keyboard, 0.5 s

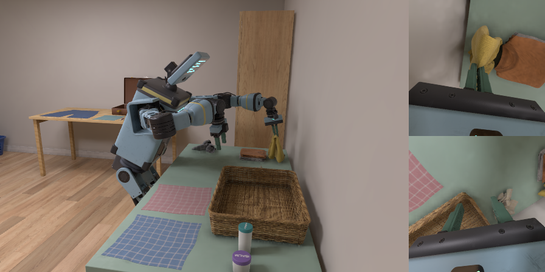R 92 413 1425, 18 96 22, 42 -27 87, 58. L 463 459 1816, 24 97 -5, -95 25 20, 4. Base. Camera 622, 0 25 97, 100 -1 0

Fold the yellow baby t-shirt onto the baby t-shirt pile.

L> a23 f6 w5 x4
